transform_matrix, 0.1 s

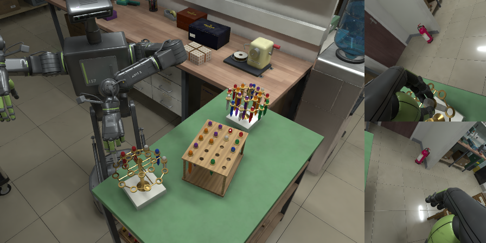R 397 -299 414, -1 1 -100, 100 0 -1, 96, tips 15 -12 123, 21 106 124, 4 106 125, -13 107 122, -28 104 102. L 536 9 263, 0 0 -100, -99 12 0, 10, tips 14 -34 125, 24 -60 125, 7 -60 125, -10 -42 59, -21 -41 53. Base. Camera 1297 84 1067, -71 18 -68, 25 97 0
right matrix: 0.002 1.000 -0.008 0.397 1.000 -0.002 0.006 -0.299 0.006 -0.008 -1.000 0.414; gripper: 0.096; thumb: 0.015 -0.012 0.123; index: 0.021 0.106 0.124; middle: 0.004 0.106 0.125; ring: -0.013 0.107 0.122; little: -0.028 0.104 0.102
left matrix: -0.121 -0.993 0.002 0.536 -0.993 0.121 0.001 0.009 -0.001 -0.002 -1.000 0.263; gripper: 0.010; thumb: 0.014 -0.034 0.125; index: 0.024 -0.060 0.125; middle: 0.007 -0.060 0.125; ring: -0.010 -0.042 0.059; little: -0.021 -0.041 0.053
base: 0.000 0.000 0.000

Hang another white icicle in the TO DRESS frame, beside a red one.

right matrix: 0.002 1.000 -0.008 0.397 1.000 -0.002 0.004 -0.299 0.004 -0.008 -1.000 0.414
left matrix: -0.121 -0.993 0.002 0.536 -0.993 0.121 0.001 0.010 -0.001 -0.002 -1.000 0.261; gripper: 0.000; thumb: 0.015 -0.041 0.123; index: 0.023 -0.056 0.124; middle: 0.006 -0.056 0.124; little: -0.021 -0.040 0.054
